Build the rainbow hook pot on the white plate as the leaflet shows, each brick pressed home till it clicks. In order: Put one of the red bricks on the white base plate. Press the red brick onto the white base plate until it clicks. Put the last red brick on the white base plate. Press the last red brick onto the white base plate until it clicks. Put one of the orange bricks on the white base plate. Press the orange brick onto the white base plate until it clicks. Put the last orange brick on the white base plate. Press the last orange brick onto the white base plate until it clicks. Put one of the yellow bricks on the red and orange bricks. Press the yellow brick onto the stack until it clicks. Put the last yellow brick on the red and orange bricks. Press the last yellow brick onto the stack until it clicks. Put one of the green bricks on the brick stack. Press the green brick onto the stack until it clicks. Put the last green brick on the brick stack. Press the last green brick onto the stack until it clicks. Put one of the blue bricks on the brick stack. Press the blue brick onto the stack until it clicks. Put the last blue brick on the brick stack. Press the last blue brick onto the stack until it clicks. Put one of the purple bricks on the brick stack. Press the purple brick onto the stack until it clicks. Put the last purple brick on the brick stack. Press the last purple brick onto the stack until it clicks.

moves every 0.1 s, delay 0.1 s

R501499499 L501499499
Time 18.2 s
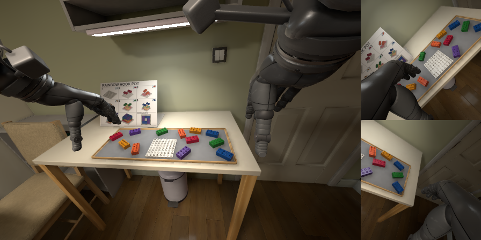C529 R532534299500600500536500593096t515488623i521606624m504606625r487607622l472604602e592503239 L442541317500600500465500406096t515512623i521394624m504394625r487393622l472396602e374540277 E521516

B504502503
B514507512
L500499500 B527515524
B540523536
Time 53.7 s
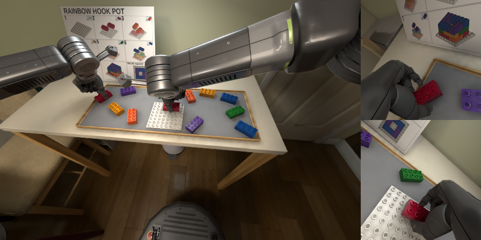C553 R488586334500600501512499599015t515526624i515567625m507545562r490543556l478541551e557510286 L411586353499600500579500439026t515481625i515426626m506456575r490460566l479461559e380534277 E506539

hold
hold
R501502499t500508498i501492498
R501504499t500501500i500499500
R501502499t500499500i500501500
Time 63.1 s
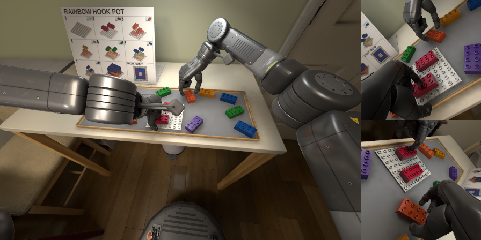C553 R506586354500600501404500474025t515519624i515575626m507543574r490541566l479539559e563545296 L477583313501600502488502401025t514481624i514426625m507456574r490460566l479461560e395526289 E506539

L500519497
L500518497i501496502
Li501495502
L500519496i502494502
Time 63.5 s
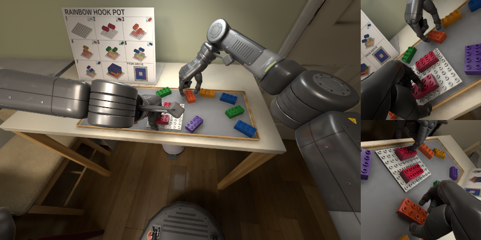C553 R506587354500600500404500474025t515519624i515575626m507543574r490541566l479539559e563546296 L477584314501600505489505401023t514481624i514429624m507456574r490460566l479461560e395527290 E506539

Li502493502
Li502492503
Li502491503
L500518497i502491503
Rt499505500i500494500 L500513494i502490503
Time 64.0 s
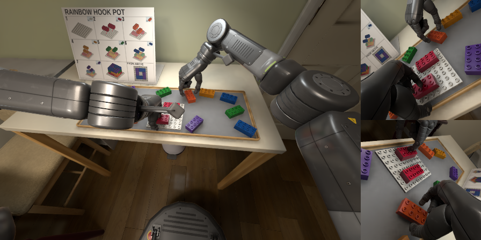C553 R506587354500600501404500474025t515519624i515575626m507543574r490541566l479539559e563546296 L477583314501600505489506401023t514481624i515429624m507456574r490460566l479461560e395527290 E506539

R501500502499500500500 L499503490i502489503
Rt500505500i501494500 L499496489e500493497
Rt500504500i500494500 L500491493i502493501e500491496
Rt500504500i500494500 L498487498498503500500i501497500
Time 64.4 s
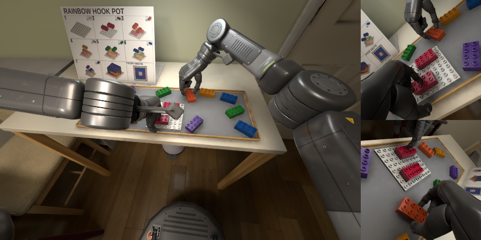C553 R506587354500600499404500474017t515524624i515569626m507543574r490541566l479539559e562546296 L476583311500600501488501401028t514481624i516420627m507456574r490460566l479461560e395526288 E506539

Rt500502499i500497499 L493484501499507500500i499504499
Rt501508498i502492497m500500499r500500498l500500499 L486486505499514500500i498507498
Rt501514497i502486496m500500497r500500497l501500497 L482489507499523500500
R499495498t501516496i502485496 L480493508500529500500i499503499
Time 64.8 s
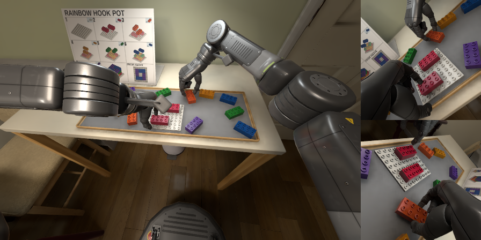C553 R506587354500600500404500474016t515524624i516567625m507544573r490541565l479539559e562546296 L473578312500600500476500403026t515481624i515423626m507456574r490460566l479461560e389526284 E506539

R499488496m500500497r500500497l501501497 L479495509501532500500i500501500
R495480489500503500500t501516496i502485496m500500497r500500497l501500497 L480497509501532500500
R490477477500509500500m500500497 L481498508500532500500
R484477465500514500500m500500497r500500497l500500498e540487492 L482499508500531500500
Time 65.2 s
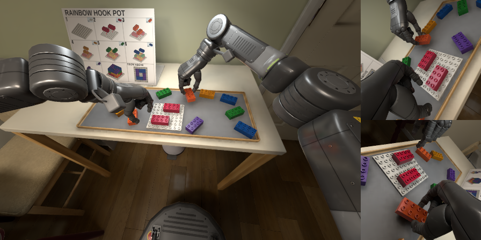C553 R505582352500600500403500476015t515525624i515567625m507544569r490540561l479539555e564544295 L465576316500600500439500421025t515481624i515425625m507456574r490460566l479461560e377534272 E506539

R480480456501518500500e542483489 L481500508500532500500e490511487
R478487451500519500500t502516496m500500497r500501497l500501498e536483488 L480502508501532500500
R477494450500519501500e527485489 L480503508501533500500
R479502456499516501500m500500497r500501498l500501498e518488491 L481508507500530501500
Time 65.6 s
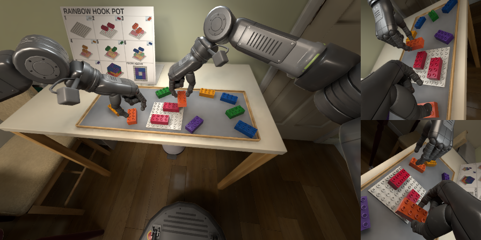C553 R496575335501600501400501499015t515525624i515567625m507544566r490541558l479540553e579537291 L457576319501600500412501453025t515481624i515425625m507456574r490460566l479461560e372538266 E506539

R485508468499510501500 L484511507500523500500
R491510480 L487513506500514500500
Rm500501499r500501499l500501499
L498502500501502501500
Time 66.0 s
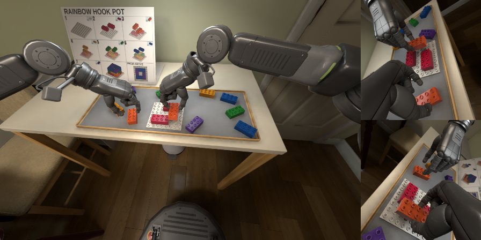C553 R491578324500600500401500511015t515525624i515567625m507544564r490541557l478541551e584534289 L451581322501600499402501479025t515481624i515425625m507456574r490460566l479461560e372541266 E506539

R501499499
hold
hold
hold
R501505500498500501500 L501504500
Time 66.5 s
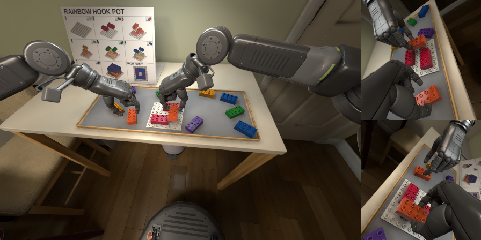C553 R491578324500600500401500511015t515525624i515567625m507545563r490542556l478541551e584534289 L451581322500600500402500480025t515481624i515425625m507456574r490460566l479461560e372542266 E506539

R501511500496499501500 L501509501
R501514500496499501500 L501512501499500500500
R500511500 L501511500
R500507500 L501508499
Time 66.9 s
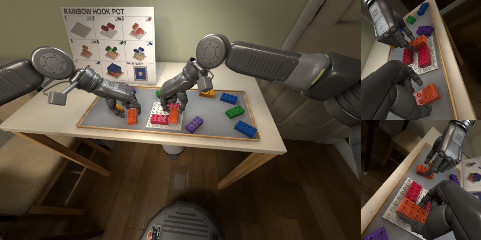C553 R491582324499600495401500510015t515525624i515567625m507545563r490542556l478541551e584537289 L451584322500600499402500480025t515481624i515425625m507456574r490460566l479461560e372542266 E506539

R500505500 L501505499
R501504499 L501502499
R501503500
R501502499
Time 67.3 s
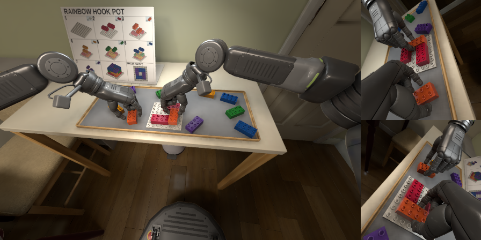C553 R490585324499600495401500510015t515525624i515567625m507545563r490542556l478541551e584539290 L451587322500600499402500480025t515481624i515425625m507456574r490460566l479461560e372543267 E506539

hold
R501501499
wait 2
R500500499
R500499500
R499499500
R499500500
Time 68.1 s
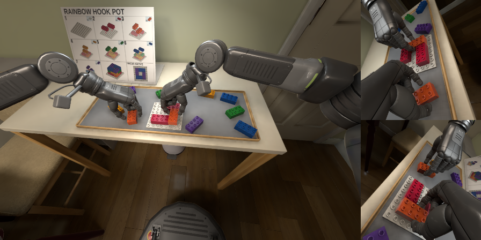C553 R490585324499600495401500510015t515525624i515566625m507545563r490542556l478541551e583540290 L451587322500600499402500480025t515481624i515425625m507456574r490460566l479461560e372543267 E506539

R499501500 L500499499
R500502499
R500502499
hold
hold
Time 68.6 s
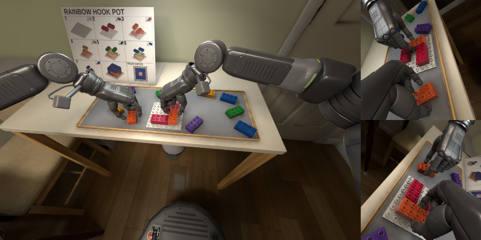C553 R490585325499600495401500510015t515525624i515566625m507545563r490542556l478541551e583540290 L451587323500600499402500480025t515481624i515425625m507456574r490460566l479461560e372543267 E506539

R500501499500499500500
R499500500
hold
R498500500
R498501500
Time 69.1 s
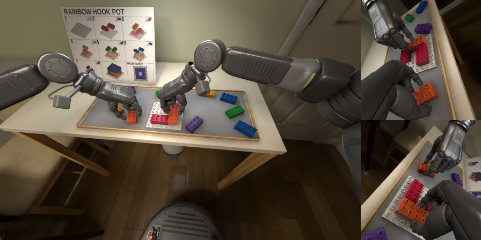C553 R490585325499600495400500510016t516524624i515565625m507545563r490542556l478541551e582540290 L451587323500600499402500480025t515481624i515425625m507456574r490460566l479461560e371543267 E506539

R499502500
R499503499
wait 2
R499501500
R499500500
R498500500
hold
